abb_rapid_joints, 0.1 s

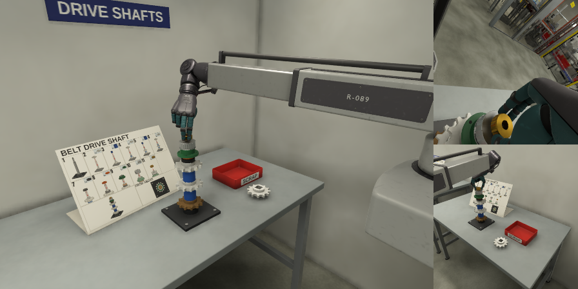R joints -18 94 270 36 -110 -121, 673 309 306, 6 10 -99, -81 58 2, 28, tips 15 28 122, 24 71 123, 6 71 123, -8 28 64, -17 31 56. Torso joints 693. Base. Camera -82 680 560, 79 -51 -33, -55 -84 -1
MoveAbsJ [-18.2,94.0,269.9,36.0,-109.8,-120.5], vmax, fine, tool0;
g_MoveTo 27.8;
Set_thumb [14.7,27.8,121.9];
Set_index [23.9,70.5,122.9];
Set_middle [5.7,70.8,122.7];
Set_ring [-7.8,28.3,64.4];
Set_little [-16.9,30.6,56.1];
Set_torso [692.9];
Set_base [0.0,0.0,0.0];

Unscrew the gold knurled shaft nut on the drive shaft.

MoveAbsJ [-18.4,93.8,276.1,35.4,-111.6,-122.6], vmax, fine, tool0;
g_MoveTo 12.8;
Set_thumb [15.6,48.8,114.6];
Set_index [22.0,60.0,120.9];
Set_middle [5.8,58.9,118.7];
Set_ring [-8.0,28.4,63.3];
Set_little [-16.6,30.6,56.5];
Set_base [-0.1,-0.1,0.0];
